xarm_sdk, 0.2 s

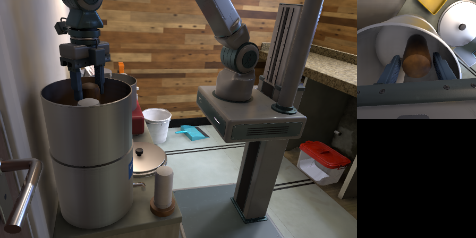R 584 250 1021, 0 1 -100, -67 -74 -1, 58. Camera 518 877 1252, -24 -87 -44, -97 23 7
arm.set_servo_cartesian([584.0, 249.6, 1021.1, -179.6, 0.0, -42.3])
arm.set_gripper_position(449)

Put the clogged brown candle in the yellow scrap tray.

arm.set_servo_cartesian([583.7, 249.4, 1021.0, -179.6, -0.1, -68.7])
